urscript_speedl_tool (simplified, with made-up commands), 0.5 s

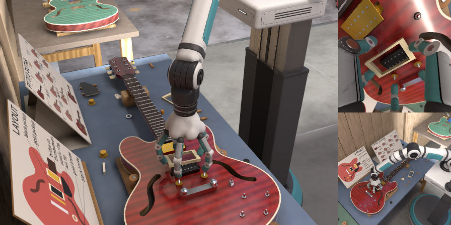R 21 697 798, -2 100 -7, 34 -6 -94, 111, tips 0 -64 147, 51 -14 148, 37 52 147, -37 51 146, -53 -15 146. Base. Camera 802, -2 56 83, 100 3 0

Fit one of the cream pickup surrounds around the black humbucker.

speedl(in_tool([0.010, 0.034, 0.017, -0.01, 0.00, -0.02]), a=5)
rq_move(76)
set_thumb([0.000, 0.000, 0.000])
set_index([0.000, 0.000, 0.000])
set_middle([0.000, 0.000, 0.000])
set_ring([0.000, 0.000, 0.000])
set_little([0.000, 0.000, 0.000])
set_base([0.000, 0.000, 0.000])
